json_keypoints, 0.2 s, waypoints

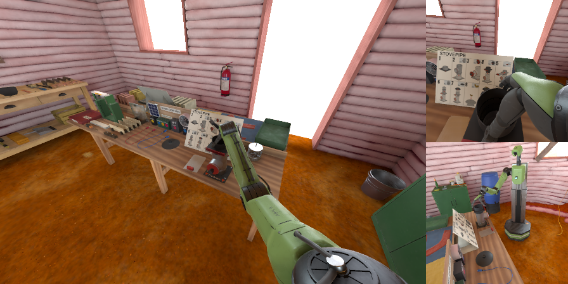R 719 -365 253, 44 23 -87, 47 -88 0, 96, tips 15 -21 118, 21 115 119, 4 114 121, -13 115 118. Base. Head -26 36. Camera 129 -38 732, 73 -35 -59, -43 -90 0
{"arm": {"points": [666.2, -392.4, 356.8, 691.7, -313.5, 252.5, 746.4, -415.8, 253.0], "thumb": [14.5, -21.3, 118.0], "index": [20.6, 114.6, 118.7], "middle": [3.8, 114.5, 120.8], "ring": [-13.0, 114.6, 117.6]}, "base": [0.0, 0.0, 0.000], "head": [-0.448, 0.630]}

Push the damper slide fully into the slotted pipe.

{"arm": {"points": [665.8, -392.6, 369.6, 691.9, -314.1, 265.2, 746.6, -415.7, 266.3], "thumb": [14.8, -20.6, 118.1], "index": [21.0, 113.8, 119.2], "middle": [3.9, 115.5, 120.4], "ring": [-13.0, 115.4, 117.3]}, "base": [0.0, 0.0, 0.001]}
